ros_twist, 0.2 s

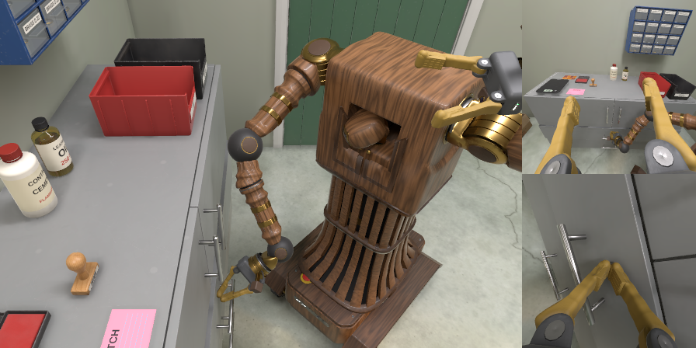R 544 -124 430, 79 -30 -54, 11 -79 60, 0. L 332 180 1125, 70 -71 -7, -66 -68 31, 100. Camera 876 367 1429, -52 -52 -68, -71 71 0

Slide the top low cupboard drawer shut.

right_twist: {linear: {x: 0.025, y: -0.026, z: -0.004}, angular: {x: 0.00, y: 0.00, z: 0.00}}
right_gripper: {position: 0.000}
left_twist: {linear: {x: 0.000, y: 0.000, z: 0.000}, angular: {x: 0.00, y: 0.00, z: 0.00}}
left_gripper: {position: 0.100}
